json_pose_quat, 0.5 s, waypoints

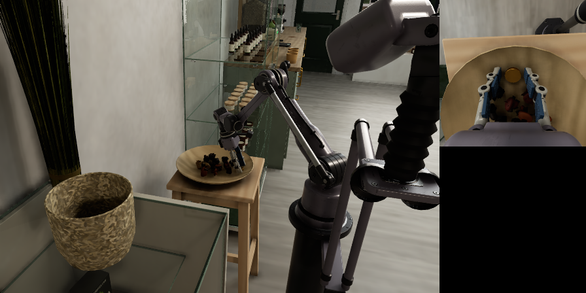R 299 -420 776, -37 -2 -93, 5 100 -4, 47. Camera 102 781 1464, 21 -87 -44, -97 -25 3
{"arm": {"position": [0.299, -0.420, 0.776], "rotation": [0.189, -0.028, -0.981, 0.015], "gripper": 0.047}}

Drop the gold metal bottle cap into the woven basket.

{"arm": {"position": [0.300, -0.420, 0.774], "gripper": 0.008}}
